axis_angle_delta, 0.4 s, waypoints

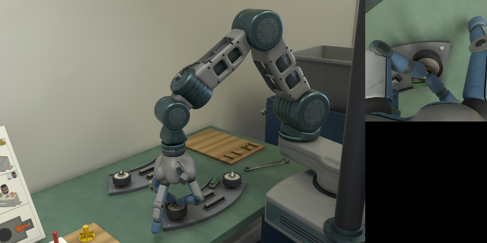R 292 361 40, 0 0 -100, 89 46 0, 5, tips 0 -12 128, 97 0 156, 0 12 128, -101 0 155. Camera -448 787 582, 80 -49 -34, -53 -85 -4

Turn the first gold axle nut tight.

position: 0.1 0.1 0.0; gripper: 1.3; thumb: 0.0 -0.4 0.0; index: 0.1 0.0 -0.1; middle: 0.0 0.4 0.0; ring: -0.1 0.0 -0.1
